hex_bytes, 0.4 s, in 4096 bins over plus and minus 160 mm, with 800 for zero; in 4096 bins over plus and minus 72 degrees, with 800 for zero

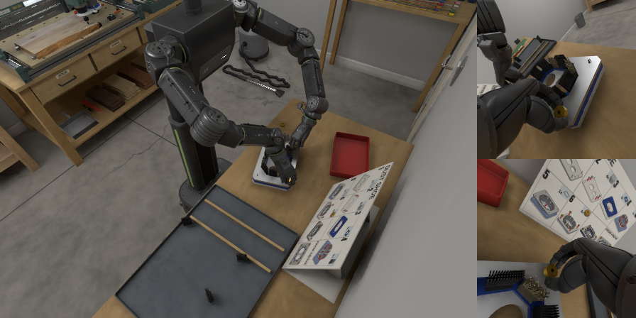R 149 967 671, 0 100 0, 59 0 -81, 23, tips 13 21 104, 20 55 105, 5 57 105, -8 34 56, -18 33 50. L 207 967 856, 1 100 1, 71 -2 70, 21, tips 13 -22 105, 20 -55 106, 5 -55 106, -8 -34 55, -18 -33 50. Base. Camera 1873, -4 78 63, 100 5 0

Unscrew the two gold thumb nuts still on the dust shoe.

8038088048027FF727C278017EA8027F58158038007A48028008008008008008007FC7F27FD80380473AF4380D7877DF7F88477EE80083B7E18018007E47FE8007F3800800800
